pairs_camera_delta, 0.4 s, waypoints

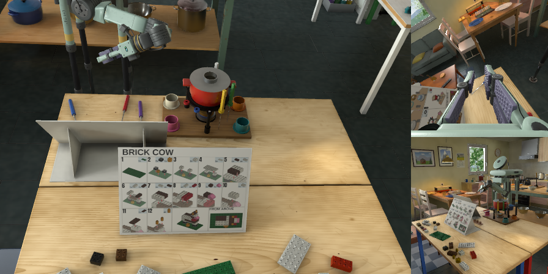R -391 -304 1459, -92 27 30, 18 -38 91, 21. Base. Camera 1139, 9 -70 -71

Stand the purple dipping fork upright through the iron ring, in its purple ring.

position x=+43 y=+48 z=+49 rotation rx=-15.7 ry=+19.2 rz=-6.7 | base forward=+0 left=+0 turn_left=+0.0
